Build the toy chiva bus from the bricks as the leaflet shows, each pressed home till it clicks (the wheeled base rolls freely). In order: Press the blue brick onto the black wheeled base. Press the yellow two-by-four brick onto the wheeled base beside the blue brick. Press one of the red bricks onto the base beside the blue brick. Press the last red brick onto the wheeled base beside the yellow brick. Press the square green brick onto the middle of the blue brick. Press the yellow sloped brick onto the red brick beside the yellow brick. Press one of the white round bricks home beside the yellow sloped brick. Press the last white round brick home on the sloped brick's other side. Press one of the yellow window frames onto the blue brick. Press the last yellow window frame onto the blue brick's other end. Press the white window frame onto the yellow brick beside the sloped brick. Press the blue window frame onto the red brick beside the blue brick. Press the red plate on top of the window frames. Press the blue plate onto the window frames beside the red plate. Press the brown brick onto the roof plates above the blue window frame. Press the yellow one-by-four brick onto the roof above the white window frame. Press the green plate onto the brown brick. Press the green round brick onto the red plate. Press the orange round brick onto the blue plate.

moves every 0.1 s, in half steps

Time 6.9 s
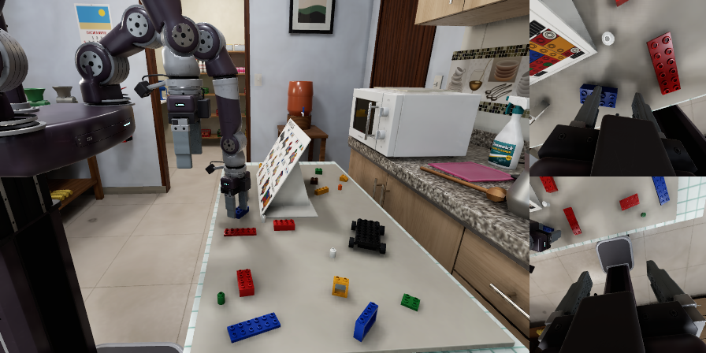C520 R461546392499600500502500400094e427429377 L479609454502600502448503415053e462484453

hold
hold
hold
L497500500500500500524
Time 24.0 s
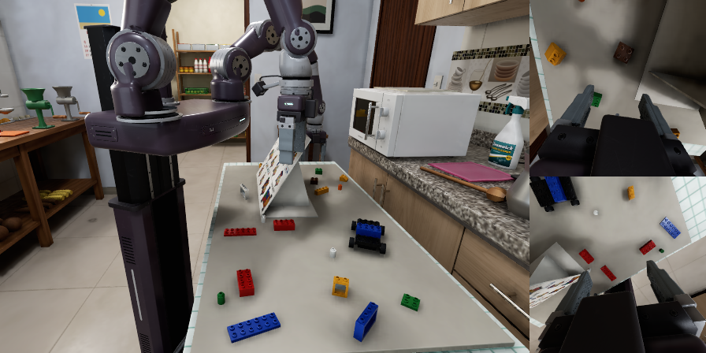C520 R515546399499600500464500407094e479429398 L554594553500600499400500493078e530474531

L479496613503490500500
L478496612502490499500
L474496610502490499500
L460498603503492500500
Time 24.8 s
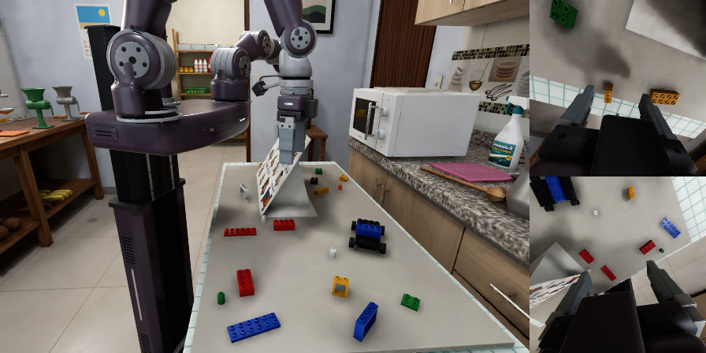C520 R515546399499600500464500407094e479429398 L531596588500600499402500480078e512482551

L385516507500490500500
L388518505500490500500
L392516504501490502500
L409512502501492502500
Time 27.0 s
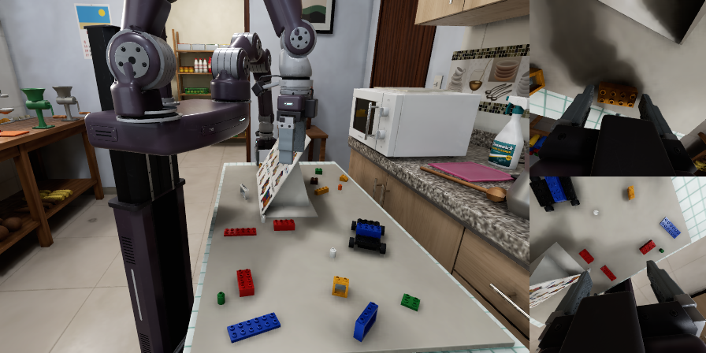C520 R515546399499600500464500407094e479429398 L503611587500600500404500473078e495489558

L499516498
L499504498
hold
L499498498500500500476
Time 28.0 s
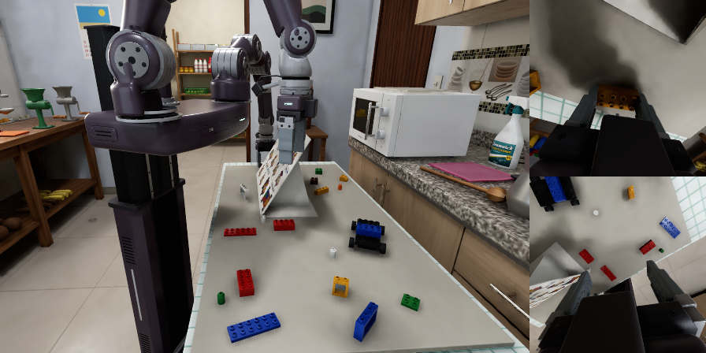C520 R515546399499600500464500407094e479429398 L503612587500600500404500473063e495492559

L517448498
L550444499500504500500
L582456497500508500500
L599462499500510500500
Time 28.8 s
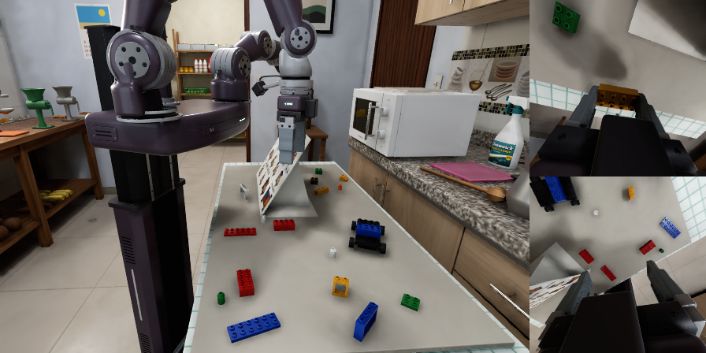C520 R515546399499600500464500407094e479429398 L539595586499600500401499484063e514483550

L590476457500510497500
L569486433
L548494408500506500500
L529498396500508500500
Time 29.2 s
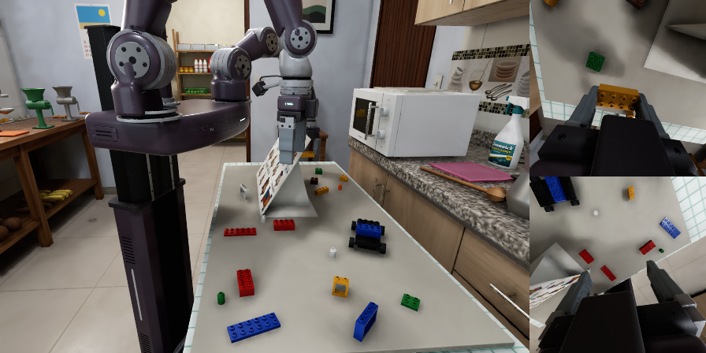C520 R515546399499600500464500407094e479429398 L552593573500600501401500488063e524480541

L521498392499510498500
L516500391499510498500
L514502390497512500500
Re498500501 L512502392497512500500e535482446
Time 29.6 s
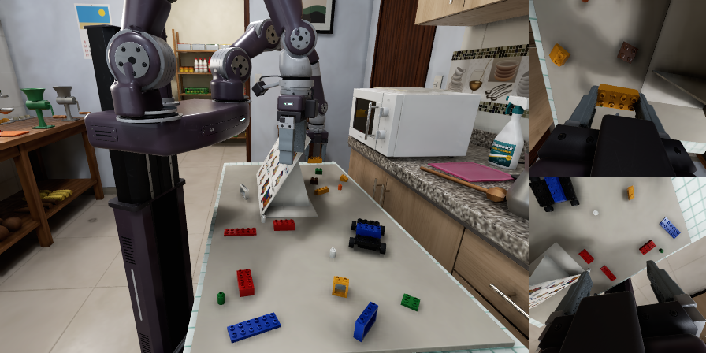C520 R515546399499600500464500407094e479429398 L557594547500600500400500497063e531474530

L512500392499510498500
L512500392500510500500
L511500390498510501500
L512500389497510500500
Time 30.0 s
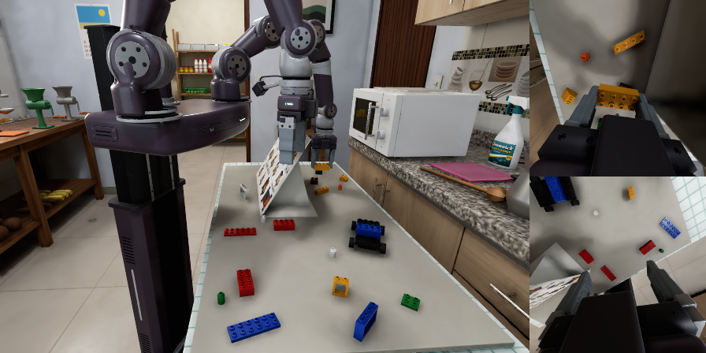C520 R515546399499600500464500407094e479429398 L561594524499600501400499505063e538471516

L514500390499510498500
L514500390499510498500
L511502390497510500500
L512502392497510500500
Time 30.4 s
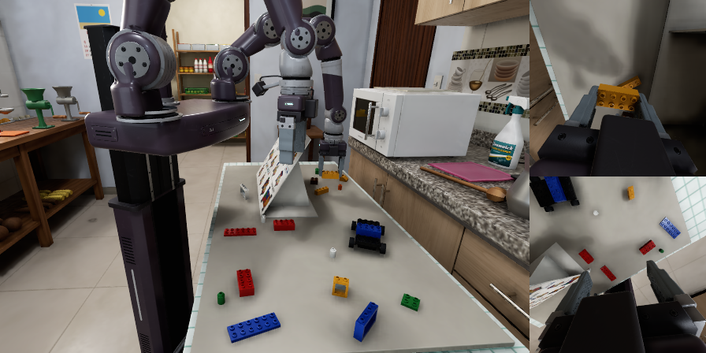C520 R515546399499600500464500407094e479429398 L564594504500600501401500511063e543470499

L514500390500510500500
L514500390500510500500
L514500390497510500500
L514500390497510500500
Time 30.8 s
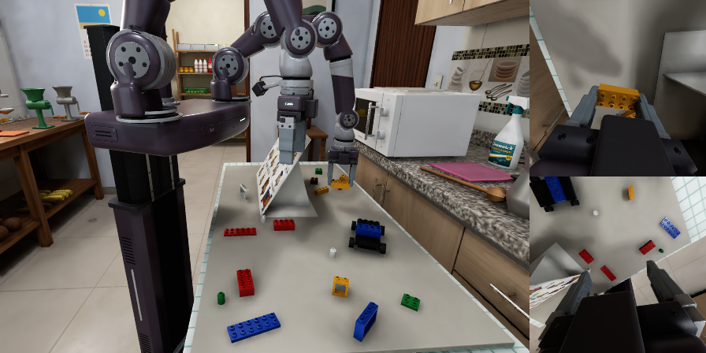C520 R515546399499600500464500407094e479429398 L569595478500600501402500519063e545472482

L514500390499510498500
L514502390499510498500
L514502390497510500500
L514500390497510500500
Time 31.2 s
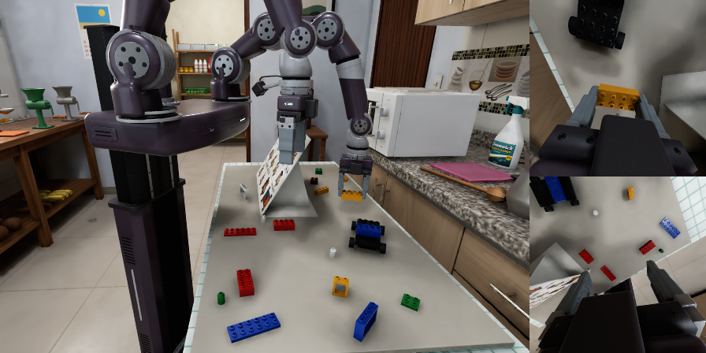C520 R515546399499600500464500407094e479429398 L572595455500600501404500527063e544475465

L513500393497510500500
L513500393500510500500
L514500398500508500500
L510500414497508500500
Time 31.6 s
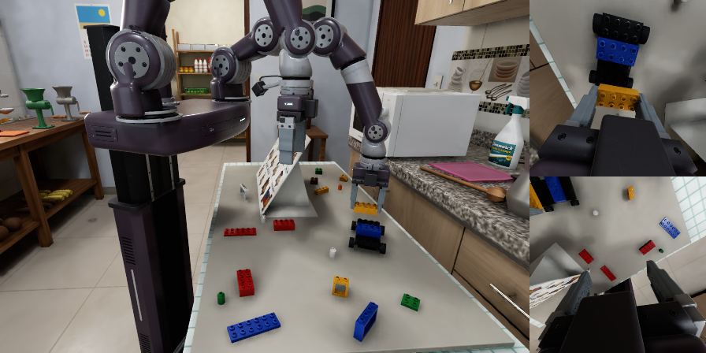C520 R515546399499600500464500407094e478429398 L576596433500600501406499533063e541480452

L507500438497506500500
L504500468
hold
hold
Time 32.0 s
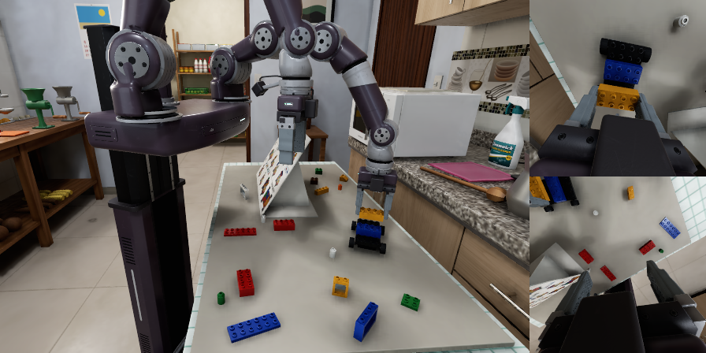C520 R515546399499600500464500407094e478429398 L577596427500600500406500535063e540483447

hold
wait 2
L500498503
hold
hold
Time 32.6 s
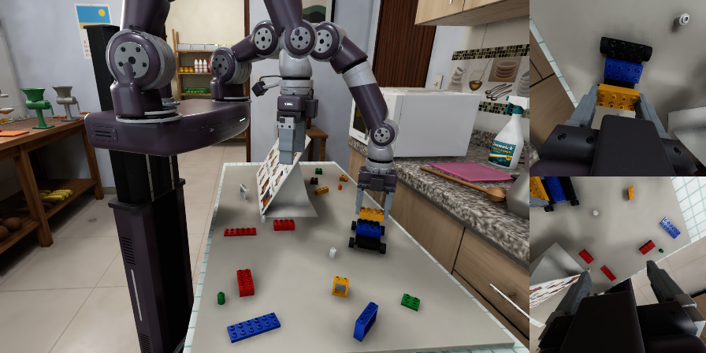C520 R515546399499600500464500407094e478429398 L577596427500600500406500535063e540483448

hold
L496510501
L493522501
L493526501
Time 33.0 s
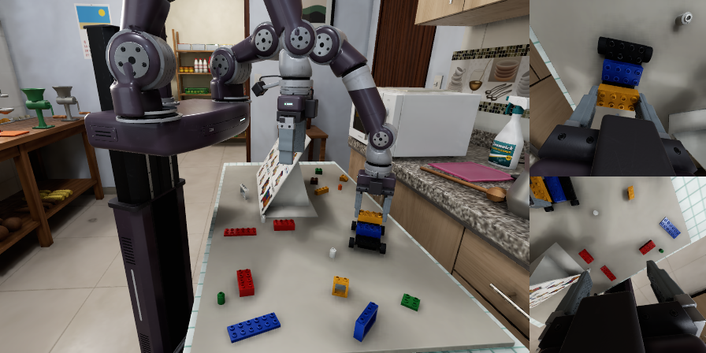C520 R515546399499600500464500407094e478429398 L576599427499600500406499535063e540485447

L496524498
L499516498
L497510500
hold
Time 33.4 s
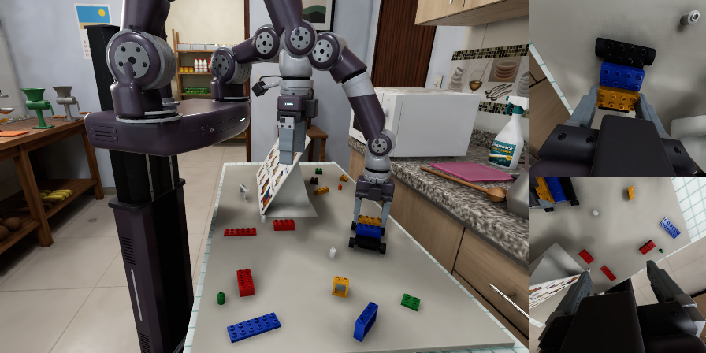C520 R515546399499600500464500407094e478429398 L576603427500600500406500535063e540489447

L497500500
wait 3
L497500500
L496502498
L496502498
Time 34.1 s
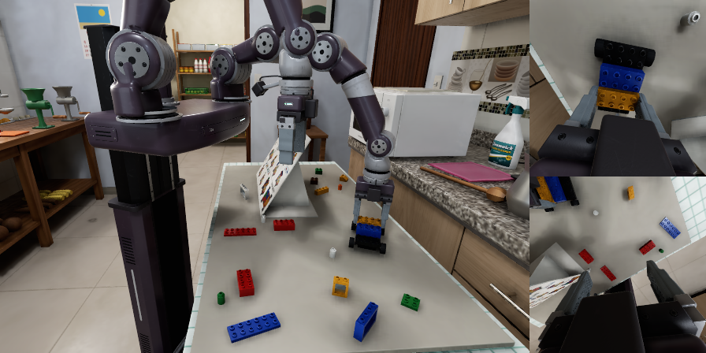C520 R515546399499600500464500407094e478429398 L576603427500600500406500535063e540489447

L497502500
L498502501
L498504501
hold
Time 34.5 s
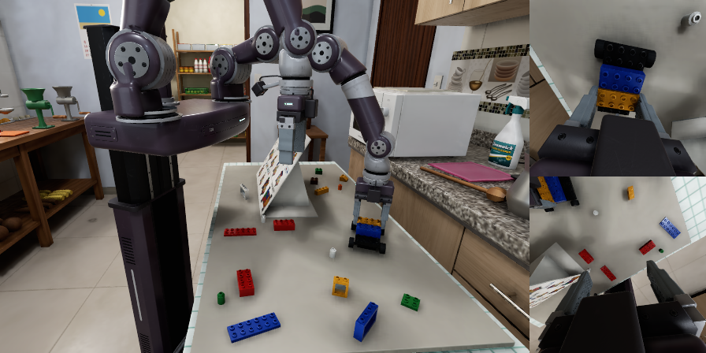C520 R515546399499600500464500407094e479429398 L576604427500600500406500535063e540490447

hold
hold
L498506501
L498512501
L498516501
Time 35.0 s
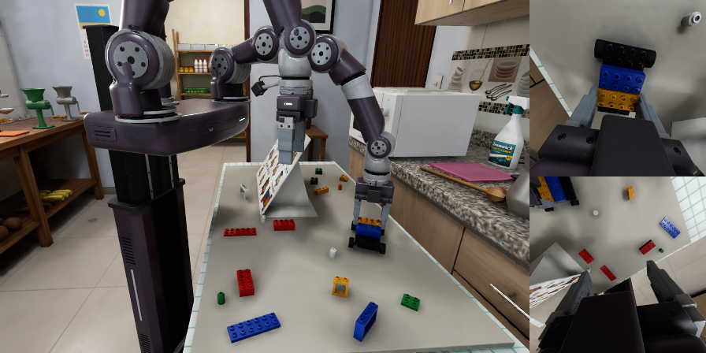C520 R515546399499600500464500407094e479429398 L576604427500600500406500535063e540490447

L498522501
L498526501
L498526501
hold
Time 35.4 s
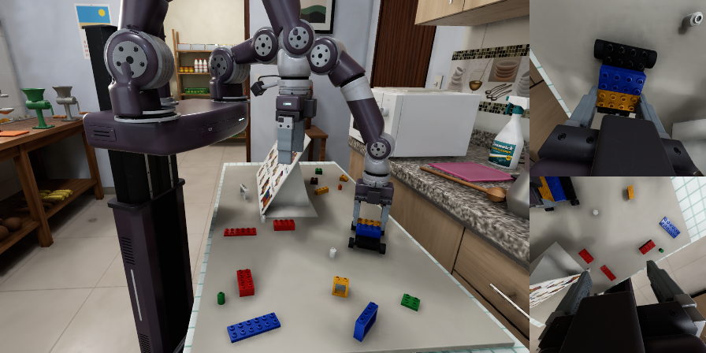C520 R515546399499600500464500407094e479429398 L576605426500600500406500535063e541492446

L500524503
hold
hold
hold
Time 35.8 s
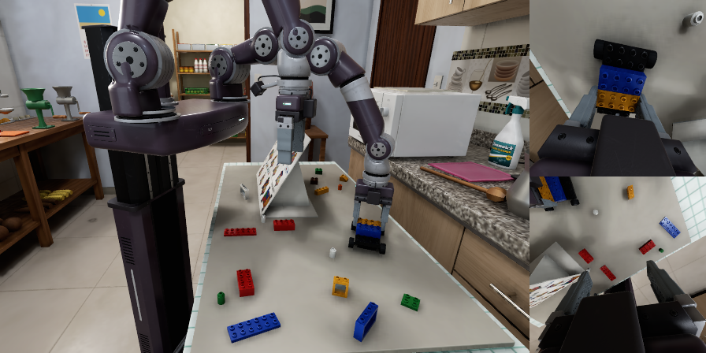C520 R515546399499600500464500407094e479429398 L576605426500600500406500535063e541492446

L498512501
L498504501
L500500503
L498498501500498500510
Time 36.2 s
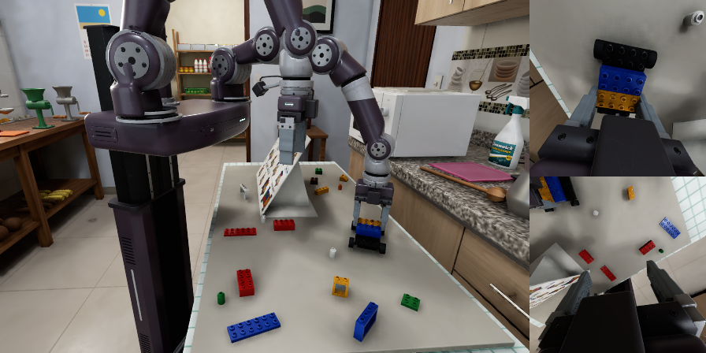C520 R516546399499600500464500407094e479429398 L576605427500600500406500535063e540491446

L498498501500498500509
hold
hold
hold
hold
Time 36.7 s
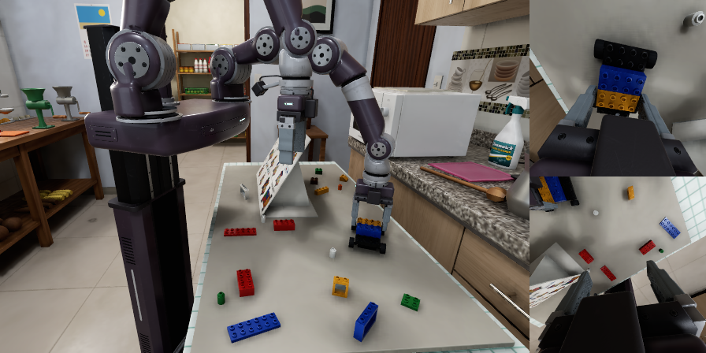C520 R515546399499600500464500407094e478429398 L576605427500600500406500534072e541491447

R486508478 L493472498
R469516452 L486448493500504500500
R455524430 L456454474500514500500
R446528417 L424474458500526500506
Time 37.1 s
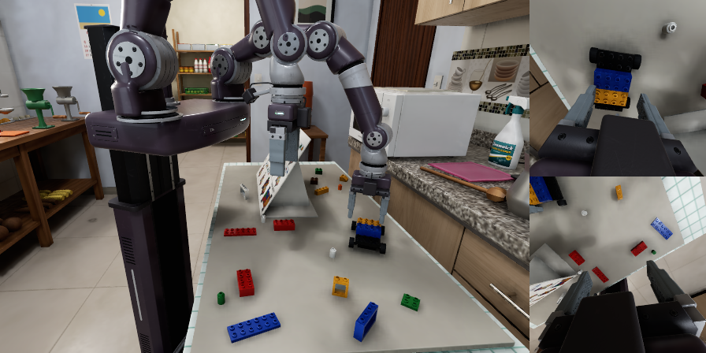C520 R509550388499600501464500407094e478430393 L570597423500600500409500541072e538483445

R443532407499500498500 L407490448500532500500
R441532408 L405500445500534500500
R440532412 L403504446500532500500
R437532415 L405504448500532500500
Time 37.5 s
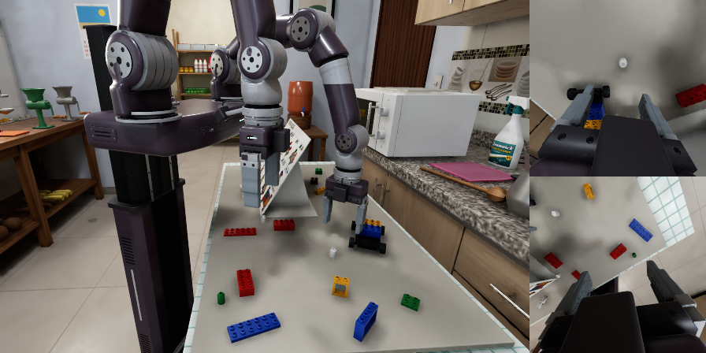C520 R497557368500600501465501407094e478433380 L550597411501600501421500561078e527478435

R429532418 L403506449498532501500
R425532422 L402508448498534501500
R420532426 L403510446498534501500
R417532432 L403510446500532503500
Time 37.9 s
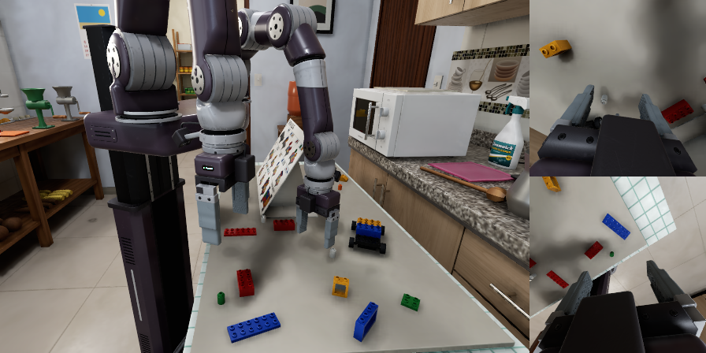C520 R482564352500600501465501407094e473438364 L530599399501600500438500579078e515478425

R412532436 L403512449500532503500
R411532440 L404514451498532501500
R408532442 L405516448498534501500
R410530445 L403516446500534500500
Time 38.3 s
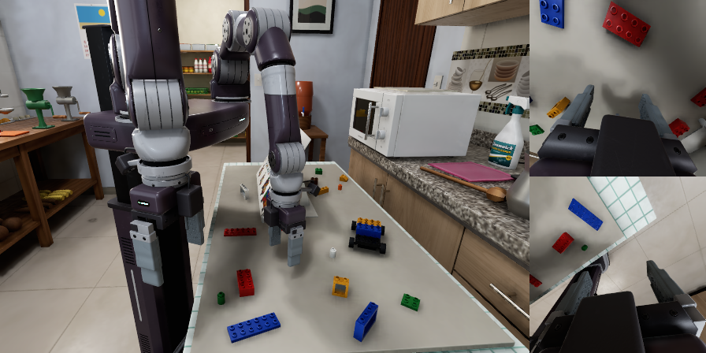C520 R464571339500600501465501407094e462444349 L510602388500600501459499591078e501481416

R428524454 L405516448500532500500
R447516466 L409514449498530501500
R471504482 L425512459497526503500
R491498492 L444508472498520501500
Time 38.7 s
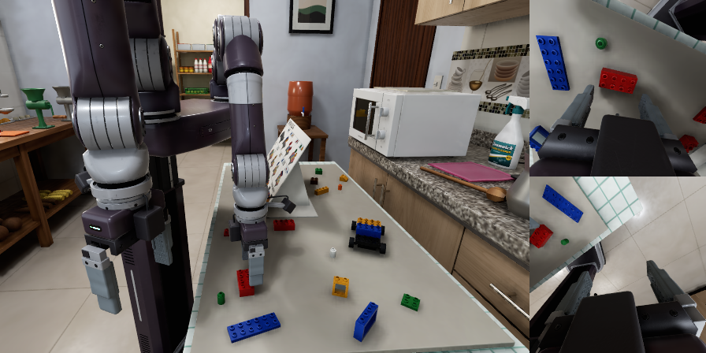C520 R454575333500600501465501407094e453448341 L493605377501600501478500598078e487487411

Re491504526 L470504486
Re492504528
Re492504528 L498500501498500501500
Re492504528
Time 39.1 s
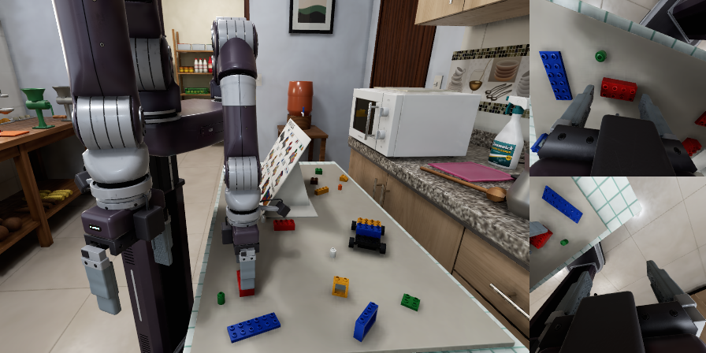C520 R455575332500600500464500407094e453448341 L490606376500600500481500598078e485488410

Re494504526
Re494504526
Re494504526
R500496506
Re492502528
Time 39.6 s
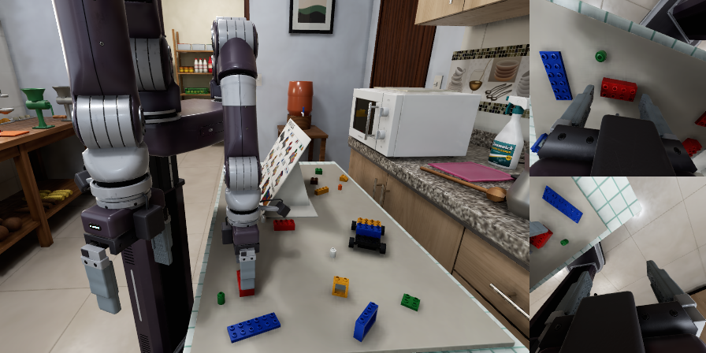C520 R455574332500600500464500407094e453447341 L490606376500600500481500598078e485488410

Re494504526
Re494506526
Re494506526
Re494506526
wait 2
L500512503
L500524503500502500500
L500530503
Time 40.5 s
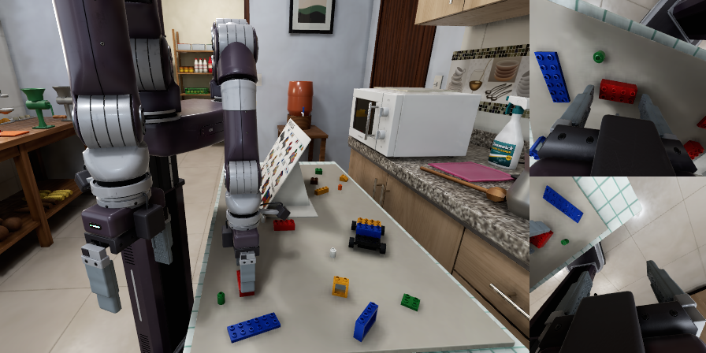C520 R455574333500600501465501407094e453447340 L490609376500600500481500598078e485491410

L498526501
L498516501
hold
hold
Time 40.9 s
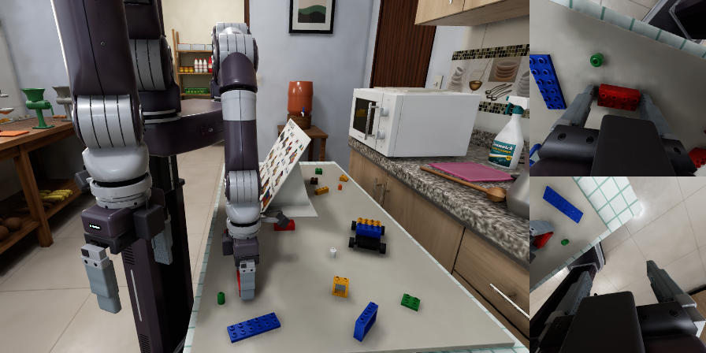C520 R455574332500600501464501407094e453447340 L490613376500600500482500598078e485494410

L500498503500500500476
hold
hold
hold
hold
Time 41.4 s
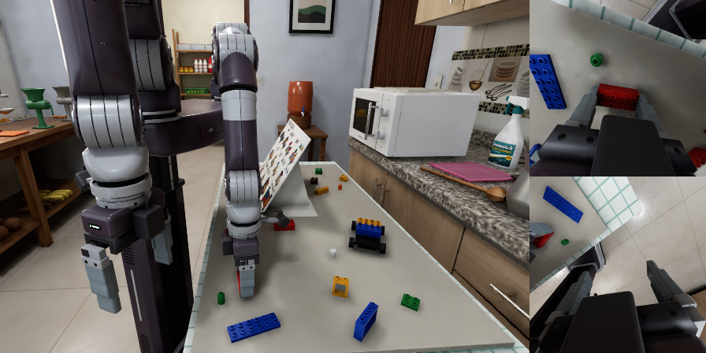C520 R455574332500600501464501407094e453447340 L490613376500600501482499598063e485494410

hold
L505474506500498500500
L518452511500494500500
L548452522500482500500
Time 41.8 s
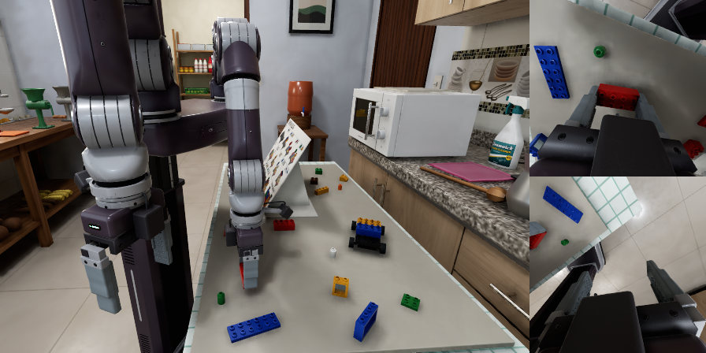C520 R455574332500600501464501407094e453447340 L493606377500600500478500598063e486489410

L578466535500470500500
L593474541500464500500
L599476541500464500500
L599478541502464499500
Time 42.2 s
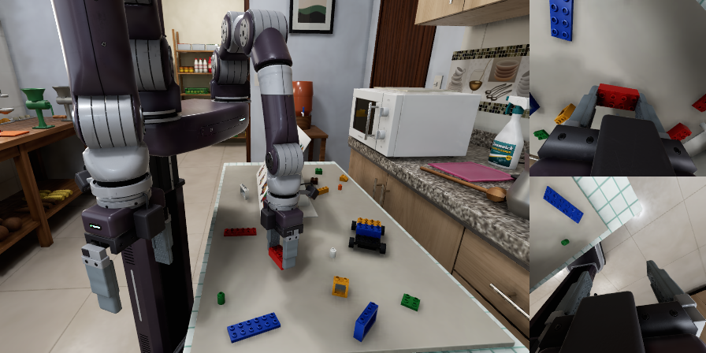C520 R455574333500600501464501407094e453447339 L513601386499600500454500589063e499482415

L598478542502464499500
L598478542500464497500
L598478542500464497500
L599480544502462499500
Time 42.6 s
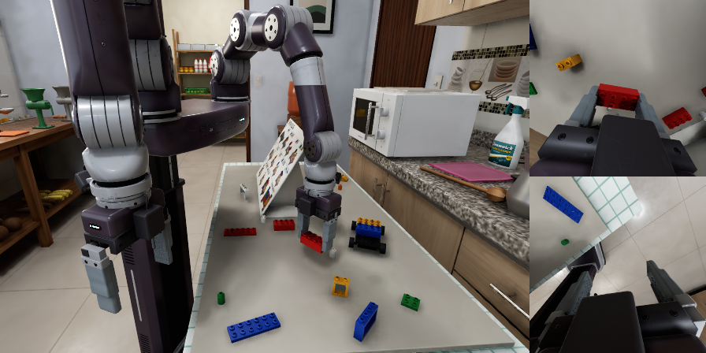C520 R455574333500600501464501407094e453447339 L533597395500600500432500573063e513479423

L599480544500462500500
L600484543500462500500
L599490541502462499500
L598498542502464499500
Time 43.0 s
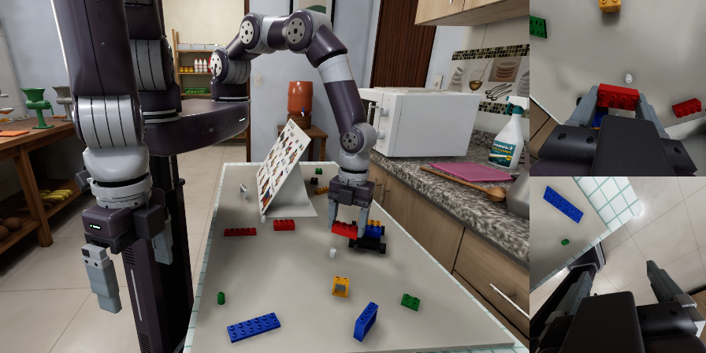C520 R455574333500600501464501407094e453447339 L555594404499600500414499551063e525479431

L596502541500466497500
L578506535500472497500
L556506525500480497500
L529504515499490498500
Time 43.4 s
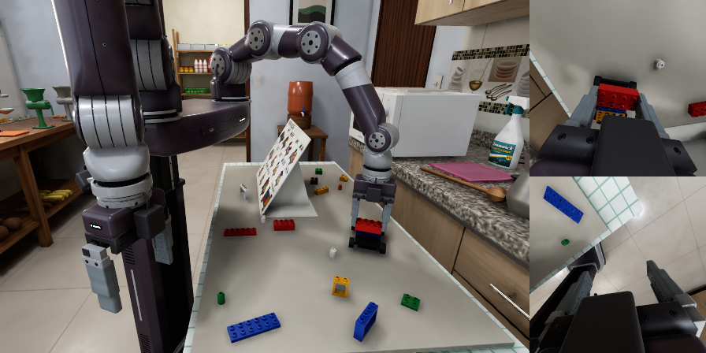C520 R455574333500600501464501407094e453447339 L569596410500600500406500535063e533485438

L508500506500496500500
hold
L498498501
L500500503
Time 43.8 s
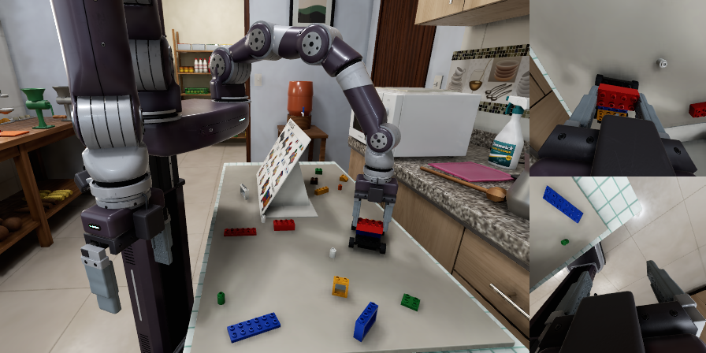C520 R455574332500600501464501407094e453447339 L570596410500600500406500535063e534486438

L501510504
L501520507
L501526507
L501524504
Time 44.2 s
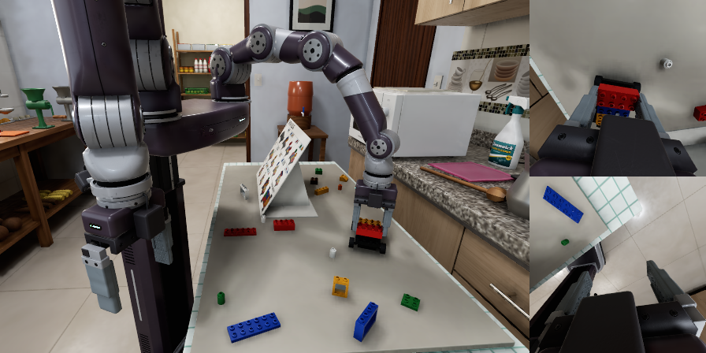C520 R455574333500600501464501407094e453447339 L570601411499600500406499535063e535489438

L501516504
L500508503
L498504504
hold
